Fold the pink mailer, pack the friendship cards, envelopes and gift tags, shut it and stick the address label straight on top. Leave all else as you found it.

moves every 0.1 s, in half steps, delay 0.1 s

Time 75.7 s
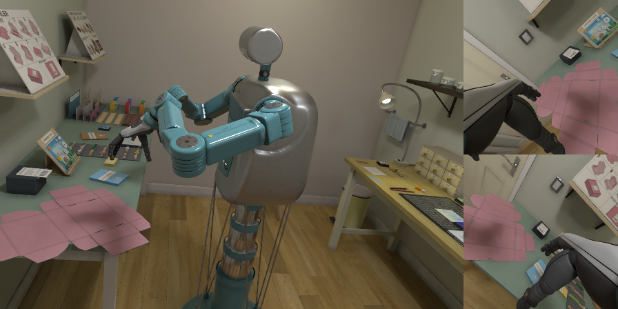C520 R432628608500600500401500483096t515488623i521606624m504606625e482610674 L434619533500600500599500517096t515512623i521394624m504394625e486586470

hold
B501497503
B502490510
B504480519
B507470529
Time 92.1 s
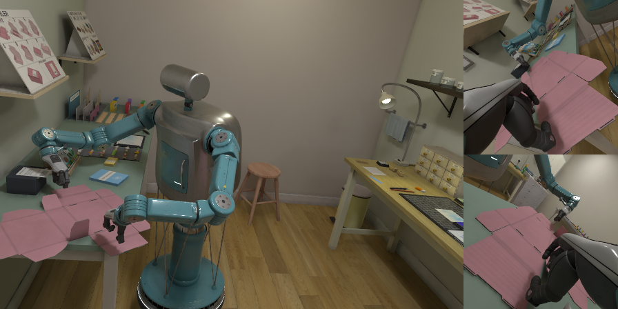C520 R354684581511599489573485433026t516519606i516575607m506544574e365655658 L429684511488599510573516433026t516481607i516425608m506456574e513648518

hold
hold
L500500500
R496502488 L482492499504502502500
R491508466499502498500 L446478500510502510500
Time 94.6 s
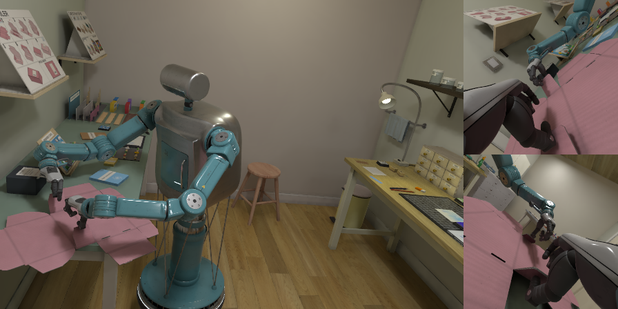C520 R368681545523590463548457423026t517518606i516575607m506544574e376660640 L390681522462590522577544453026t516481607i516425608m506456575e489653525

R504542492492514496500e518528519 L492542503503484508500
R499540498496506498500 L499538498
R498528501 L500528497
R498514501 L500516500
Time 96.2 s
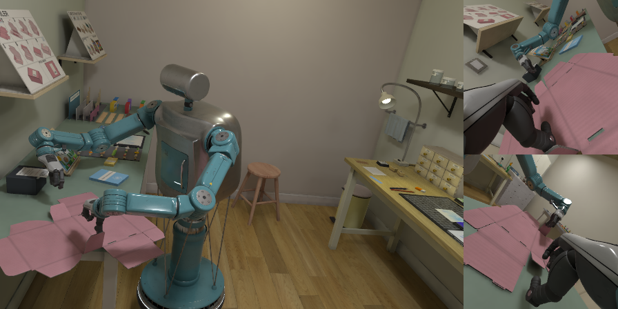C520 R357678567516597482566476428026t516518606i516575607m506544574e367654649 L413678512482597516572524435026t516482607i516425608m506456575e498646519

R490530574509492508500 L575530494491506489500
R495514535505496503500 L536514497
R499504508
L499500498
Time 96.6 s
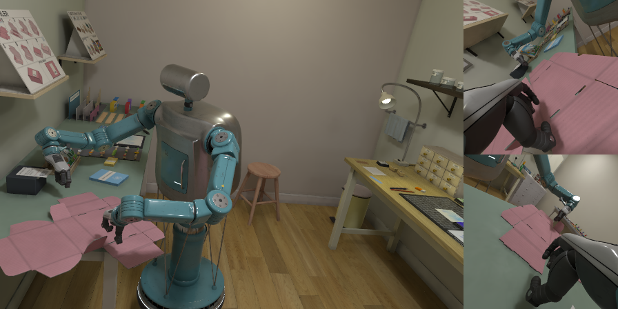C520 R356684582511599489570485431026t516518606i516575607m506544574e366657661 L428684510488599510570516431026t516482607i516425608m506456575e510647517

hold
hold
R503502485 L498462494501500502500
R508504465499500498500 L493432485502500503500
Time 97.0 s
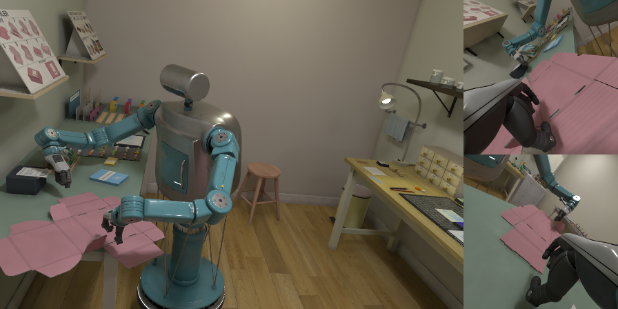C520 R356684582511599489570485431026t516518606i516575607m506544574e366657661 L428684510489599511570516431026t516482607i516425608m506456575e510647517

R519508437498498497500 L489446473505498506500
R524510412495496497500 L484484464508498507500
R529512398495496497500 L481504457509496508500
R528512401496496498500 L481508457509496508500
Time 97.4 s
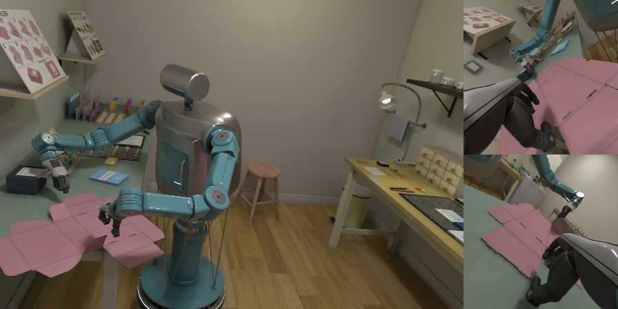C520 R359686570513598488571482432026t516518606i516575607m506544574e368655649 L425675505485598514570520432026t516482607i516425608m506456575e506643516

R524508414496498498500 L484516464506498508500
R519508434498498497500 L486528473505498506500
R515518458 L487540490
R512526480 L487544506
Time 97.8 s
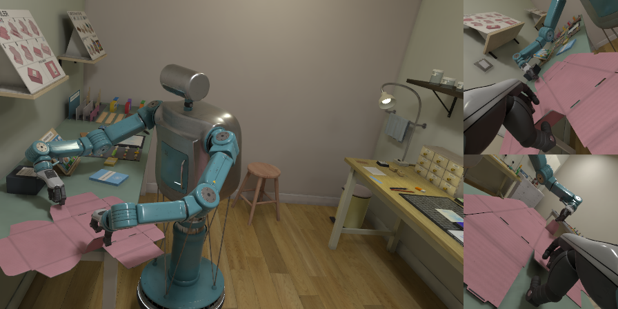C520 R364688552516598486572479434026t516518606i516575607m506544574e373649632 L421678498479596520570528435026t516482607i516425608m506456575e498642517

R505520493498502501500 L491530507
hold
L500500500
hold
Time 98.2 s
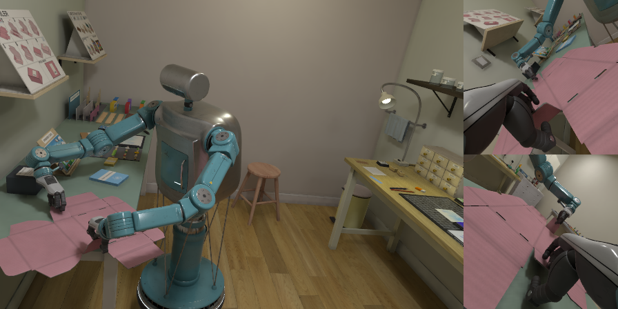C520 R365692549516598485572478434026t516518606i516575607m506544574e375648629 L419684499479596520570529435026t516482607i516425608m506456575e495645518

hold
hold
R503502498 L500500500499500498500t501495500i501505500
R506504495 L498500501498500497500
R508506494501500502500 L497500500496500495500i500505500
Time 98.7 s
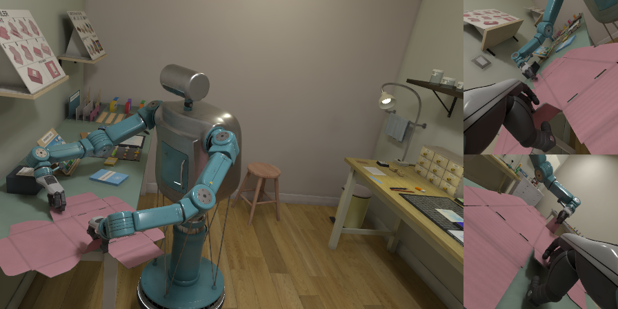C520 R365692549516598485572478434026t516518606i516575607m506544574e375649629 L420684499479596519571528435025t516481607i517426608m506456575e496645518

R508506494 L497500500495500497500i500505500
R508504494 L498500501495500497500i500505500
R507504492 L500500500496500495500t500498500i501505500
R507504492501500502500 L498500501496500495500t500497500i500505500
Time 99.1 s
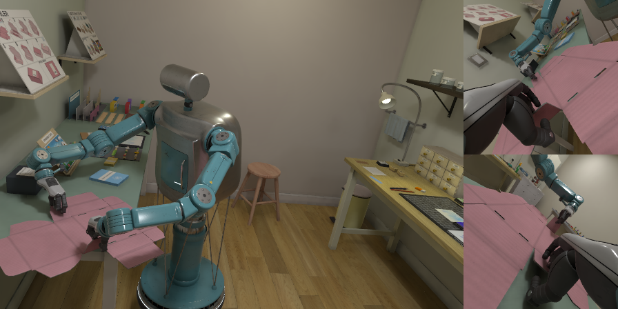C520 R367693547515598486572479434026t516518606i516575607m506544574e376649628 L419684499482597516571524434017t517477607i517433608m506456575e496644518

R507504492 L496500501t500496500i500505500
R509502493 L495500504499498498500t501496500i501505500
R509500493 L494500505t501496500i501505500
R509500493 L495500504t501496500i501505500
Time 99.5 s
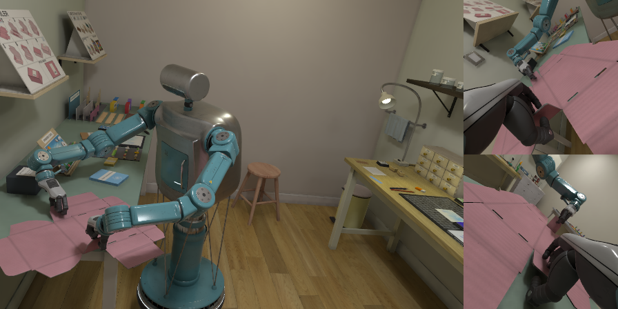C520 R368693546515598486572480434026t516518606i516575607m506544574e377648626 L419684499484598514572521434010t517473607i518438608m506456575e495644518

R509498493 L494500505t500496500i500505500
R509492493499500498500 L494500505t500496500i500505500
R508484491496500495500 L495500507t500496500i501505500
R510474490494500492500 L495500504t500499499i501503499
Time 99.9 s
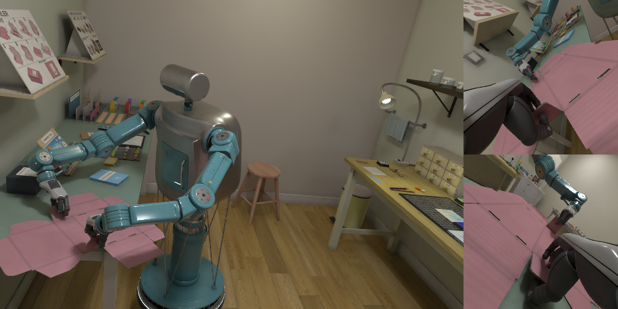C520 R370693544515598486572480434026t516518606i516575607m506544574e377649626 L417684500484598514572521434002t518468607i519444608m506456575e495644518

R511466488494500492500 L495500504t501496497i501504497m500500499
R519466485 Lt501489493i502509493m500500497
R521470481 Lt502482489i503514489
R516482485504498505500 Lt502482489i503512491m500500497
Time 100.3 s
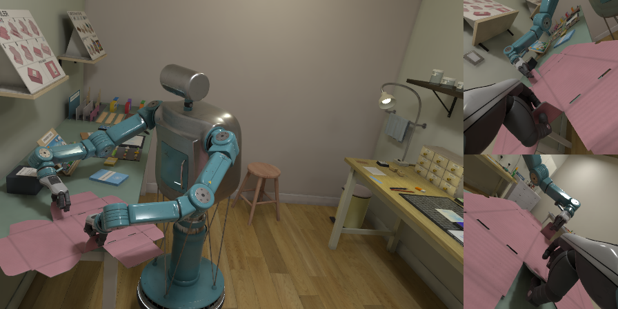C520 R373687542519597483571474434026t516518606i516575607m506544574e377648625 L417684501485598514572521434000t518466606i520450605m506455574e495644518

R508492491507500509500t501501500 Lt502480488i503515490m500500497
R503500498506500508500 Lm500500497
R502500499 Lm500500497
Lm500500497
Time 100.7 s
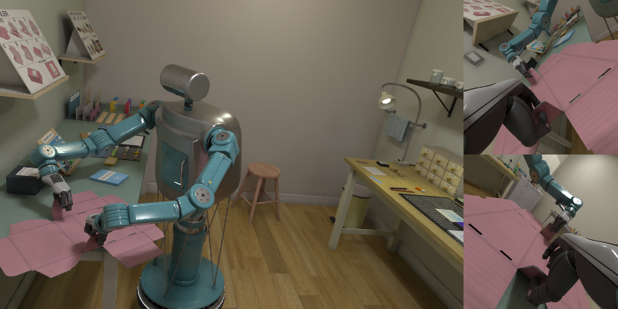C520 R375684539515598486572480434026t516518606i516575607m506544574e378646623 L417684501484598514572521434000t518465606i520451606m506454571e495644518

Lt502480487m500500497
Ri500497500
Ri501495500
Lm500500497
Ri501495500
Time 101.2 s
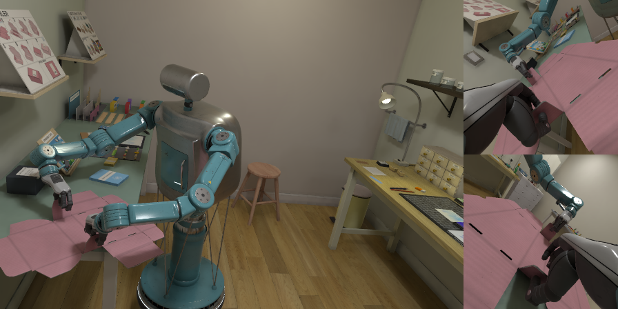C520 R375684539515598486572480434024t517519606i517571607m506544574e378646623 L417684501484598514572521434000t518465606i520451606m506453568e495644518

Rt499500500i500495500
hold
Ri501495500
Ri500495500
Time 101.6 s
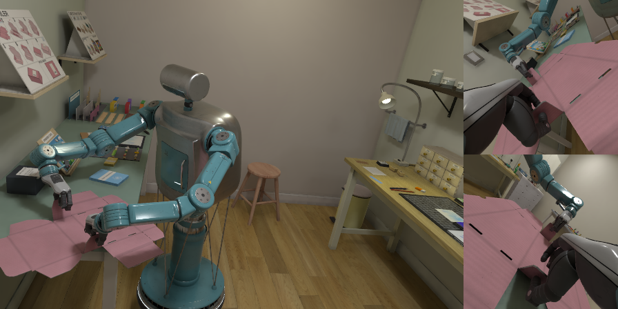C520 R375684539515598486572480434022t516519607i517566607m506544574e378646623 L417684501484598514572521434000t518465606i520451606m506453567e495644518

Ri500495500
Ri500495500
Ri501495500
Ri501495500
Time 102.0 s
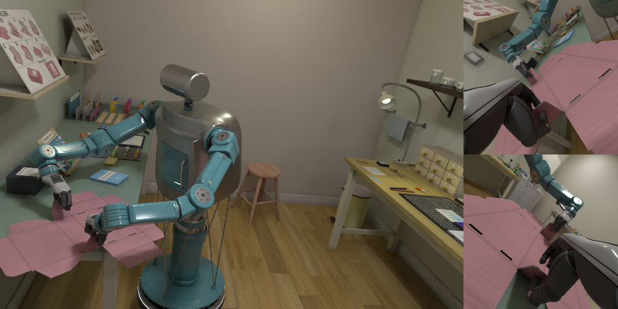C520 R375684539515598486572480434019t516518607i518560608m506544574e378646623 L417684501484598514572521434000t518465606i520451606m506453567e495644518

Ri501495500
Ri500495500
Ri500495500
Rt501501500i500500499
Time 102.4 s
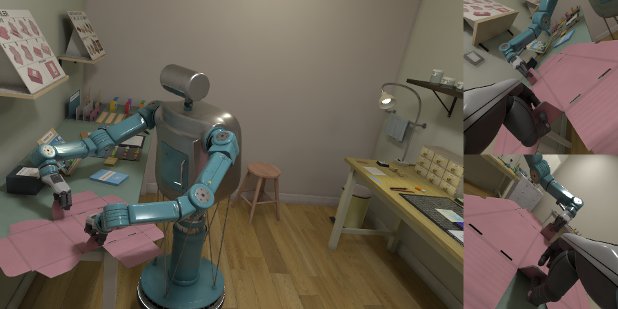C520 R375684539515598486572480434016t516518607i519555608m506544574e378646623 L417684501484598514572521434000t518465606i520451606m506453567e495644518

Rt501507499i501496497m500500499
Rt501514496i502491493m500500497
Rt502520493i503485489 L500500500500500500500
Rt502517493i503488491m500500497
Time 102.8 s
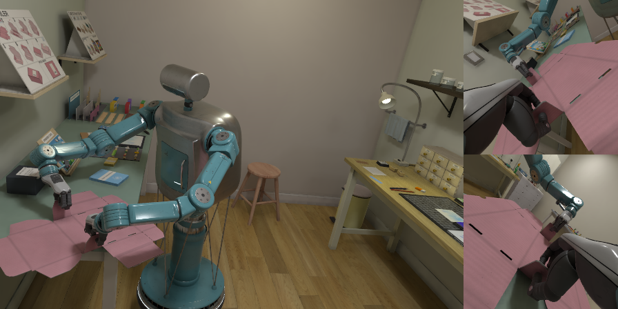C520 R375684539515598486572480434003t517528605i521548603m506544572e378646623 L417684501484598514572521434000t518465606i520451606m506453567e495644518

Rt502515495i502486493m500500497
Rt503518492i503484491m500500497
Rt503518490i504483489m500500497 L498500501
Rt503518488i504484486m500500497
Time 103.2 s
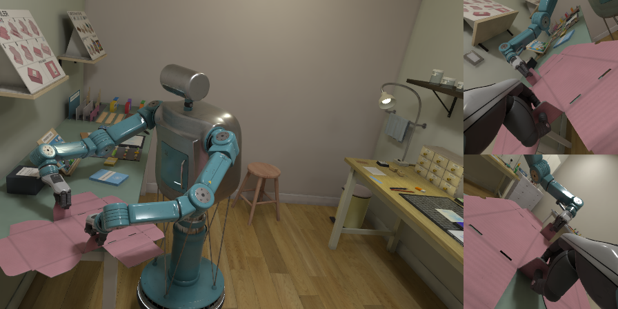C520 R375684539515598486572480434000t517532608i520546606m506544568e378646623 L417684501485598514572521434000t518465606i520451606m506453567e495644518

Rt503518487i504483485m500500497
L498500501
hold
Rt503518486i504483484m500500497
L497500502
hold
R498500501 L495500504
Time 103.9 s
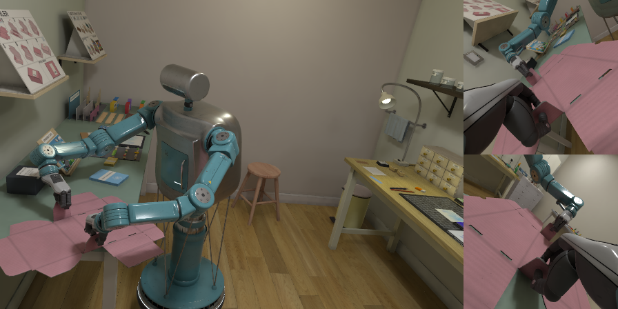C520 R375684540515598487572480434000t517533608i520546606m506545566e378646623 L417684501485598514572520434000t518465606i520451606m506453567e495644518

R492500509500502500500 L486502508500502500500
R485500517500506500500 L474500516500506500500
R478502527499508498500e479516535 L463500521501508502500
R474502531499508498500 L457500524501508502500
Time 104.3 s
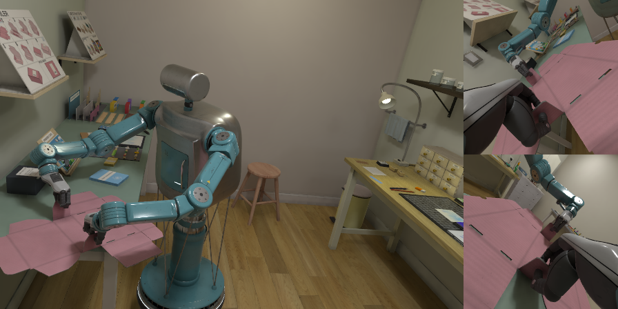C520 R373684541514598487571480433000t517533608i520546606m506545566e377647625 L414684502485598514571520433000t518465606i520451606m506453567e492644519

R472500535500510500500 L453500525500508500500
R472500535500510500500 L452502526500510500500
R472502535499510498500 L453500527501510502500
R471500534499510498500 L454500526503510500500
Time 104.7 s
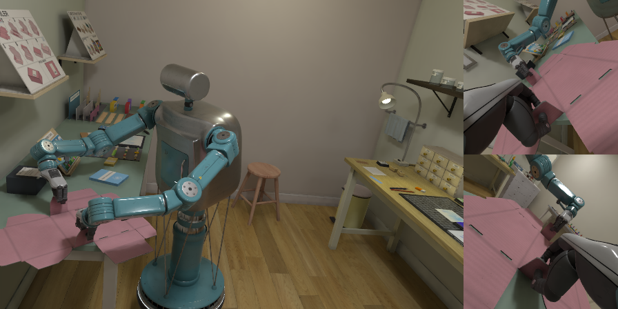C520 R368684549513598486567481428000t517533608i520546606m506545566e373651634 L406684507486598514567520428000t518465607i520451606m506452567e482641522

R471500534499510498500 L453502525503508500500
R472500532500508500500 L456502525500508500500
R483500521500506500500 L471502518
hold
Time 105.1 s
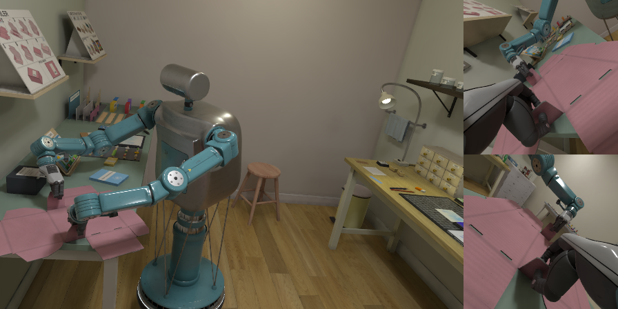C520 R361684556512598484562480424000t517533608i520546606m506546566e370653641 L397684512487598516562520424000t518465607i520451606m506452567e469635528

hold
hold
R502498496496502495500t502515491i503486488m500500498 L495498507505498503500t502484491i503512491m500501499
R504496492494504492500t501505497i501495496m500500499 L495496509508496507500t501494497i501504497m500500499
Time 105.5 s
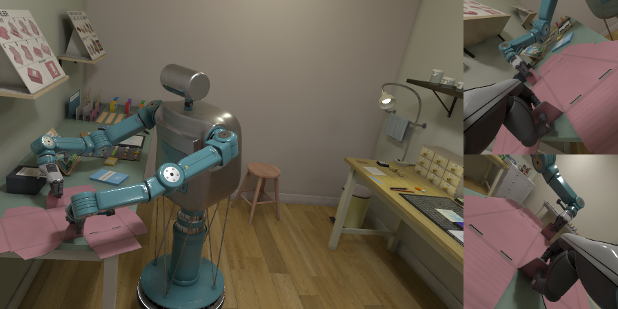C520 R361684557512598484561480424000t517533608i520546606m506546566e370654642 L396684513487598515561520424000t518465607i520451606m506452567e467634529

R507494489491504492500t500499500i500501500m500499500 L492496512509494508500t500501500i500499500m500501500
R508492488489504493500m500499500 L491494515509494508500m500501499
R510494484489508493500t500499499i499503501 L488494517510492510500t500501499i499497501m500501499
R513496482488512492500t500499498i499503501 L484496518512488511500t500501498i499497501
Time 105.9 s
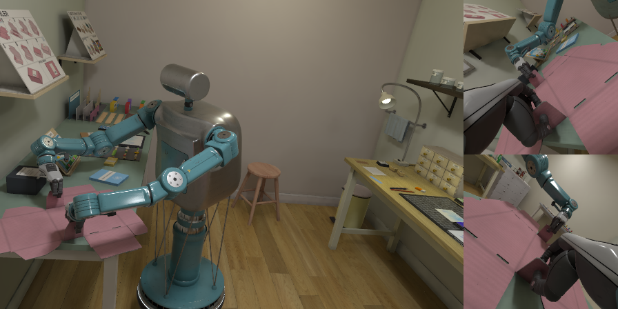C520 R361683556516597479559474423002t517530610i520546606m506546567e370655643 L395683514483597519563526427002t518468608i520451606m506452569e470637528

R517496476487514490500t500498497i499507502m500499499 L481498521514486512500t500502497i499492501m500502499e529532495
R518498475486516488500t500494495i498516501m500497503 L481500521514484512500t499507496i498485500m500504502e530534496
R517498476486518488500t499489496i497520500m500498504 L481500521513482513500t498513498i497480498m500501502
R517502476485520491500t497484500i498520500m500499504 L481500521510480513500t496516500i497478497m500502504
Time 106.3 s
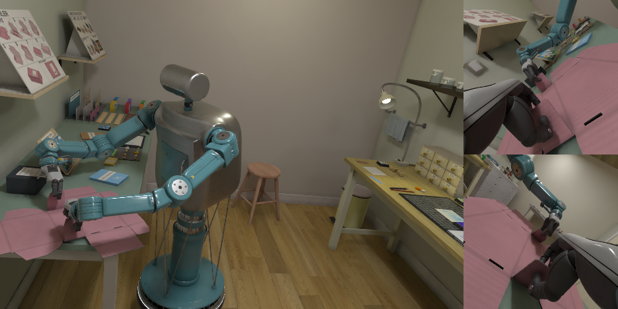C520 R364682551519593470549464421012t517523609i519555608m506546567e373660644 L391682518474593525567536436010t517473606i519441608m506453569e476644526

R514506479487518493500t498486500m500500503 L482506517509480511500t497513501i498487500m500502504
R512510480489518496500i499507500m500499504 L483510514506482511500t499510500i500497501
R511516481492518496500t499496500 L483518514505484509500m500501502
R510524484492516496500t501498500 L484522512506484508500t501503499i500503501
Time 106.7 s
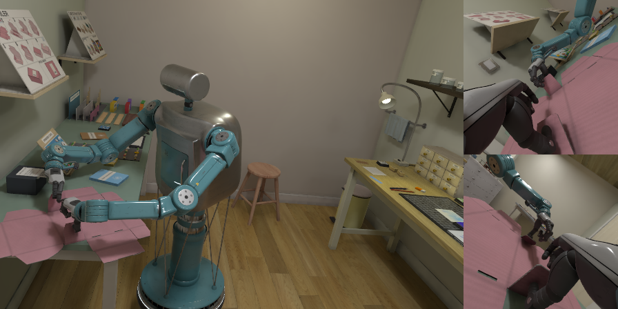C520 R367683546519589458536454419036t515508608i517574608m506544573e377665647 L386683522463589527572546448034t514488608i516422607m506456573e482652527

R505530491493512498500t502500500 L491530507504488505500t501501498
R502532496t502502500 L497532502502494503500t501500498
R499522498t502503500 L500522500t501499499
R499508498t501504500 L500516500500502500500t501499499
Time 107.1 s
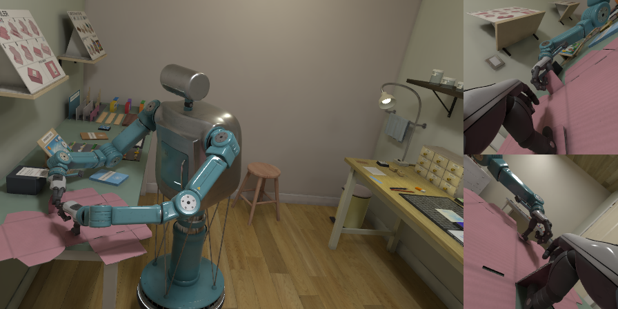C520 R368688544516587453529451418037t515507609i516575608m506543574e381670648 L384687524457587526574550455033t515489608i516425608m506456574e484656530

R497478502506492501500t501504501 L502492499498508497500t501500499
R493452508507484502500t500504501 L506464495497516492500t501500499
R483446521509480505500t500504501 L521452481495520491500
R474460538512480506500 L533460468493522491500t500499500
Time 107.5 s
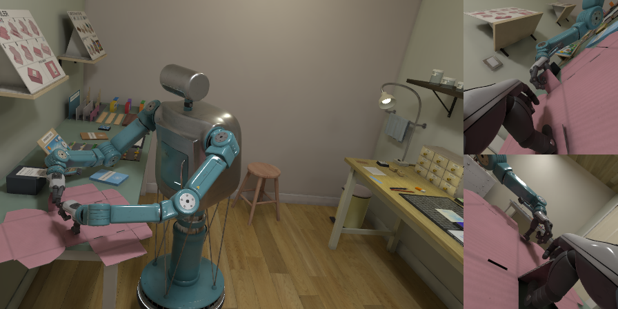C520 R368684545518588456534453418033t516512610i516575608m506543574e378667647 L385684523461588526573547451031t516487608i516425608m506456574e482654528

R467466545516480508500 L538466462490522487500
R466466547517480509500t499502500 L540466460489520486500
R471476559519482511500t499501500 L554476462486518483500
R478494571517484512500t500500498 L568494464485516484500t500499500
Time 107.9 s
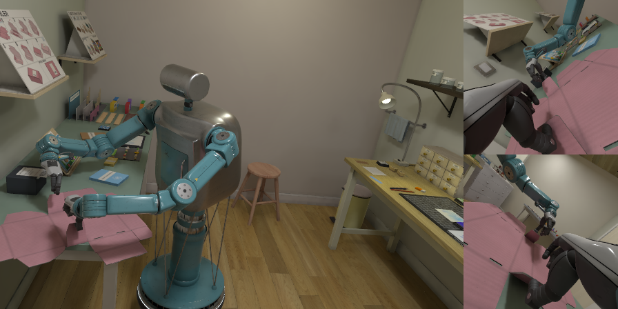C520 R362677554518593469548464420030t516514610i516575608m506543574e371658647 L393677515472593525568537437030t516486608i516425608m506456574e479643524

R484514582517486512500t501501497 L580514469486514486500t500498499e545494477
R487530590516488510500t501502497 L586530473487512487500t500497499e559504478
R490538593515490509500t500504498 L590540475487510487500t500497499
R493538587512492508500t500503499 L584538477488508489500
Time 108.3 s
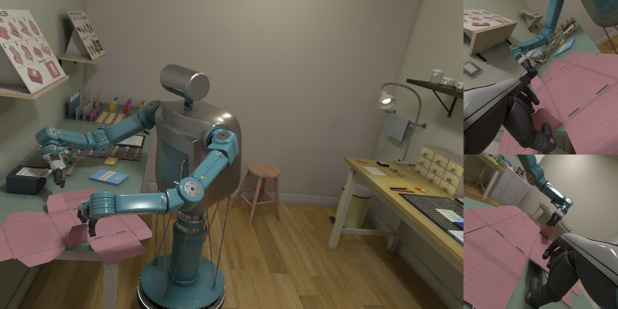C520 R358679571513598482558478422029t516515607i516575608m506543574e367657656 L409679508485597517564523427028t516484607i516425608m506456574e487641520

R495524555508494507500 L553524486
R498510520 L519508495498502497500
hold
L498500501
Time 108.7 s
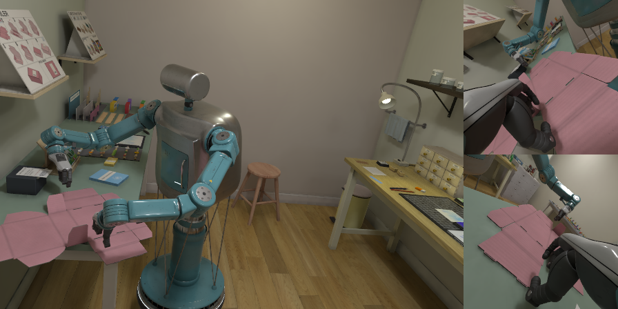C520 R357684584509599488562485423026t516518607i516575608m506543574e366659666 L421684504490599512562516423026t516482606i516425608m506456574e496643518

hold
R501498494 L498502507
R502496468496500495500 L480508536
R504492435492500493500 L461512570
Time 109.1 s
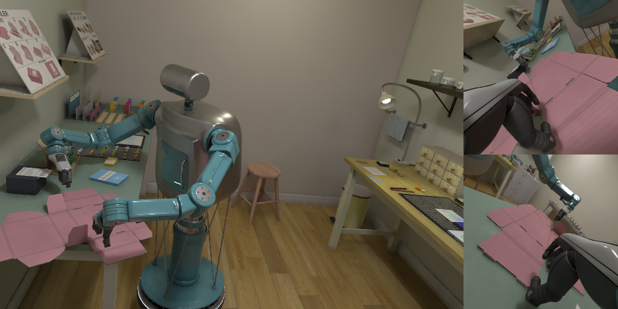C520 R357684583509599488563485423026t516518607i516575608m506543574e366659665 L421684505490599512562515423026t516482606i516425608m506456574e496643518

R505490419491498492500 L450516588500498500500
R505490419491498492500 L451516590
R506494424491498492500 L455518587501498502500
R508502430491500495500 L459522576
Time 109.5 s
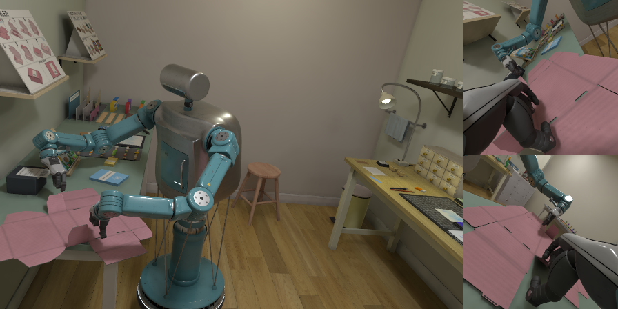C520 R358682568515597483562477425026t516518607i516575608m506543574e368656651 L412687521491599511563515424026t516482606i516425608m506456574e495649521

R512516447 L473528547
R513530469497500500500 L489530519e497508505
R517528479 L500524503e501504502
R519518479 L502516499
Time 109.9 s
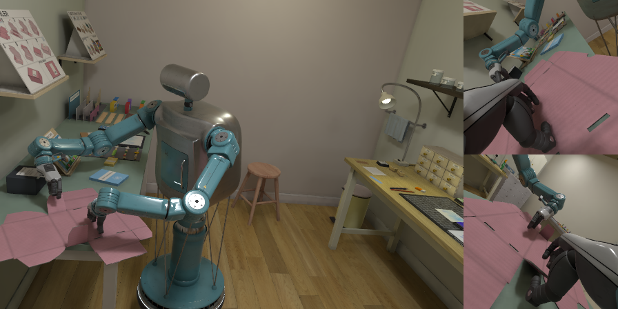C520 R360685557518596479562472427026t516518607i516575608m506543574e370654642 L407693533490599512563515424026t516482606i516425608m506456574e492653524

R524494473 L502512499
R530474464
R533470458501502502500 Lt501500501
R533476458501506502500
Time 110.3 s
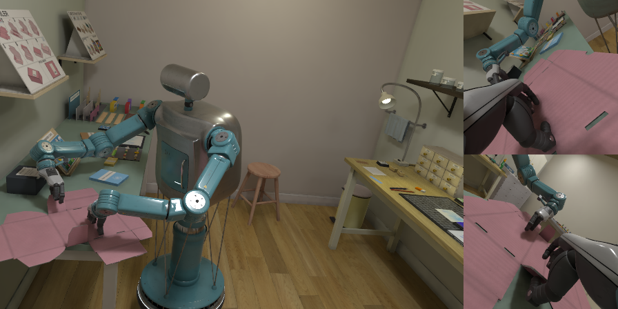C520 R365684551518596478562472427026t516518607i516575608m506543574e373654638 L407693532490599511563515424025t516481606i516425608m506456574e492653524

R528484462493514495500
R522490467483522488500
R519498469478528485500 Lt500501501
R518506471479530486500t500501500e521544527
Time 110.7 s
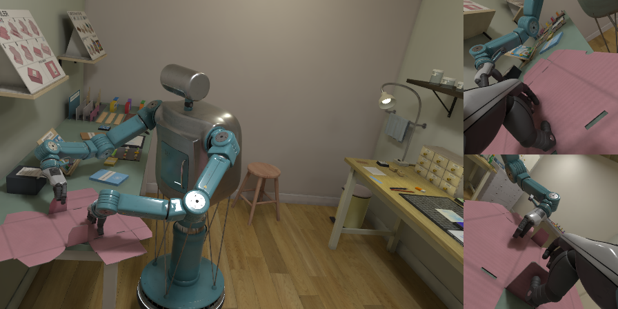C520 R371681543519594472554466423027t516518607i516575608m506543574e375656636 L407693532490599511564515424025t516481606i516425608m506456574e492653524

R516520472483530491500
R511534478487526493500
R506542488491518495500t500501500 Lt500502501
R498542497496510498500
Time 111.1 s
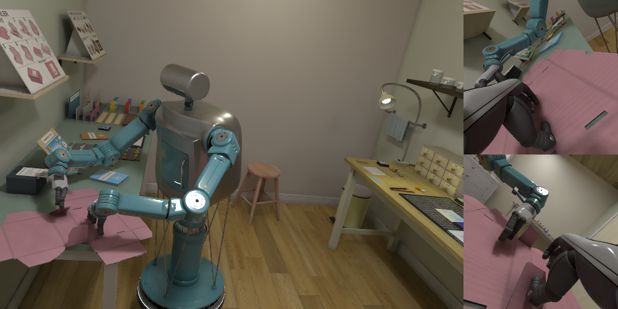C520 R374684536518588456534453419026t516519606i516575608m506543574e381665640 L407693532490599511563515424025t516481606i516425608m506456574e492653524

R497528500
R498510501500500500500 L500510500
R498482504504492502500t500499500 L502502499
R493458511507484502500t500498500 L506490495
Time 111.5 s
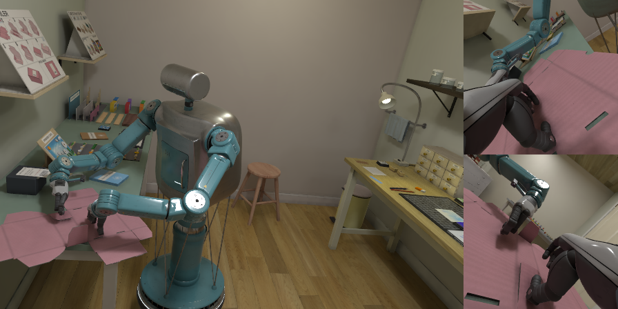C520 R374688536517587454530451418024t516520606i516575608m506543574e383668642 L407693532490599511563515424026t516482606i516425608m506456574e492653524

R483450524508480504500 L516472482
R473460537511480507500 L526458469
R468466543513480507500 L536460459t500499500
R467466545516480508500 L542466454
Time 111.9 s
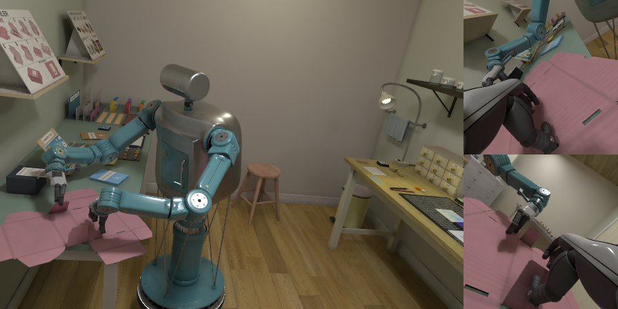C520 R371680541519590462542457420026t516519606i516575608m506543574e377662641 L410688529490599512563515424027t516482607i516425608m506456574e495651522

R473468552517482509500 L550478447
R480472562516484510500 L559488443
R490484577513486510500 L566498442
R497498589511490507500 L569504445
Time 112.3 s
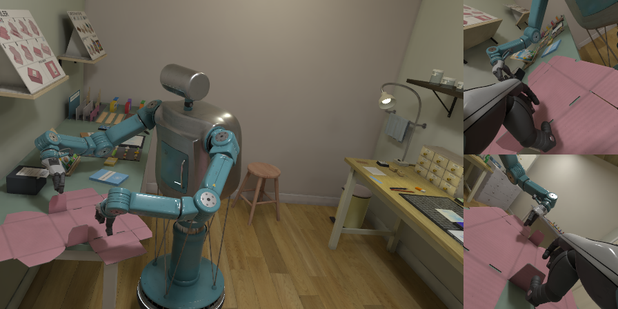C520 R365674553517595475554469422026t516518606i516575608m506543574e370655643 L420683518489599512563516424026t516482607i516425608m506456574e502648519

R500516592509492505500 L564510452
R500530590509494505500 L556512455
R499542585508494507500 L550514460e528490493
R498548584507496505500 L545512464
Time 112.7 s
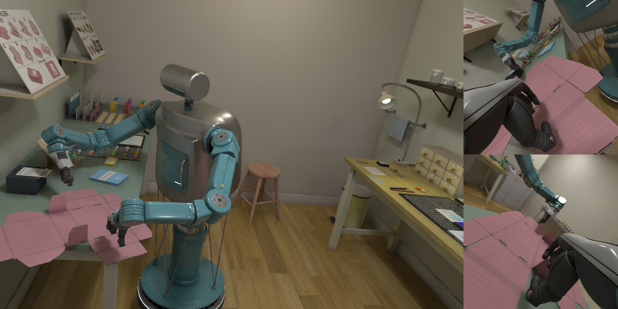C520 R365676572514598482560478423026t516518606i516575608m506543574e367658658 L433685507489599512563516424026t516482607i516425608m506456574e510647517

R498550584508496504500 L545512464
R500546577508496504500 L542512466
R499530547 L525508480
R498512517
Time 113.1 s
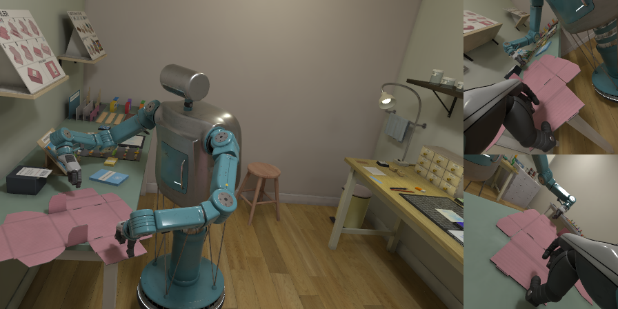C520 R365686589510599488563484424026t516518606i516575608m506543574e369662674 L442687499489599512563516424026t516482607i516425608m506456574e515645516

L502502499
R500500500
Rt500502500i500497500 Lt500497500i500503500
R500504500t501508500i501492500 L500504500t501492500i501505500
